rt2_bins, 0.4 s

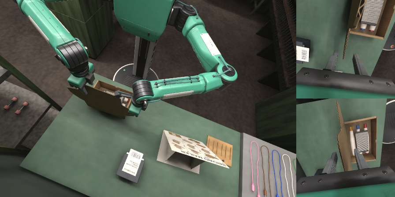R 633 -48 292, 2 -1 -100, -100 -5 -2, 45. L 620 188 218, 2 -9 -100, -100 -5 -1, 39. Base. Camera 857 250 864, -46 -3 -89, -36 92 15

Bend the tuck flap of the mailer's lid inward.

0 128 128 123 128 128 128 151 128 129 124 128 128 128 165 128 128 128
